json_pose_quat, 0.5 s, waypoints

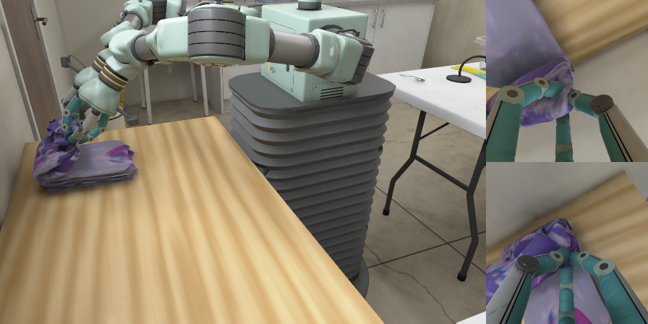R 669 -83 122, 65 0 -76, -65 -52 -56, 2, tips 0 -5 146, 1 9 147, -12 6 141. L 659 73 136, 65 0 -76, -3 100 -2, 5, tips 0 1 146, 16 -5 141, -7 -11 148. Base. Camera 582 949 509, -31 -82 -49, -93 36 0
{"right": {"position": [0.669, -0.083, 0.122], "rotation": [0.170, -0.817, 0.459, -0.304], "gripper": 0.002, "thumb": [0.000, -0.005, 0.146], "index": [0.001, 0.009, 0.147], "middle": [-0.012, 0.006, 0.141]}, "left": {"position": [0.659, 0.073, 0.136], "rotation": [0.348, -0.015, 0.937, -0.004], "gripper": 0.005, "thumb": [0.000, 0.001, 0.146], "index": [0.016, -0.005, 0.141], "middle": [-0.007, -0.011, 0.148]}, "base": [0.000, 0.000, 0.000]}

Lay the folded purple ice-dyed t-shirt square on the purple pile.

{"right": {"position": [0.662, -0.083, 0.117], "rotation": [0.170, -0.818, 0.459, -0.302], "gripper": 0.017, "thumb": [0.000, 0.018, 0.131], "index": [-0.024, -0.014, 0.121], "middle": [0.004, -0.002, 0.130]}, "left": {"position": [0.651, 0.074, 0.130], "rotation": [0.346, -0.016, 0.938, -0.003], "gripper": 0.016, "thumb": [0.000, -0.021, 0.130], "index": [-0.002, 0.001, 0.132], "middle": [0.022, 0.013, 0.122]}}
